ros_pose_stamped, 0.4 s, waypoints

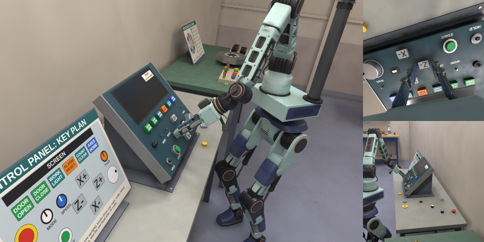R 561 100 930, 54 -45 -71, 64 77 0, 42. Base. Camera 991 962 1480, -39 -79 -47, -91 40 9
pose: {position: {x: 0.5608, y: 0.0997, z: 0.9296}, orientation: {x: 0.317, y: 0.868, z: -0.130, w: 0.359}}
gripper: {position: 0.0415}
base: {forward: 0.0000, left: 0.0000, turn_left: 0.000}

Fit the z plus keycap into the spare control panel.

pose: {position: {x: 0.5031, y: 0.1119, z: 0.9510}, orientation: {x: 0.427, y: 0.846, z: -0.077, w: 0.311}}
gripper: {position: 0.0373}
base: {forward: 0.0000, left: 0.0001, turn_left: 0.000}
